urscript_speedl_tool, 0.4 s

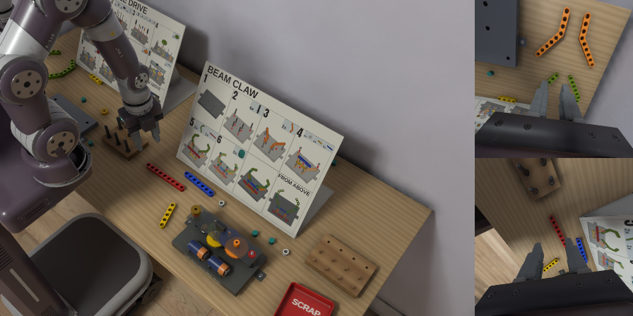R -232 886 778, 0 100 -1, 81 0 58, 40. L -674 892 1153, 0 100 0, -78 0 63, 23. Base. Camera 1029, 0 78 63, 100 0 0

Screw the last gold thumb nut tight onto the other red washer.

speedl(in_tool([0.107, 0.000, 0.004, 0.02, -0.01, -0.71]), a=5) # right
rq_move(145) # right
speedl(in_tool([0.000, 0.000, 0.000, 0.00, 0.00, 0.00]), a=5) # left
rq_move(192) # left
set_base([0.000, 0.000, 0.000])
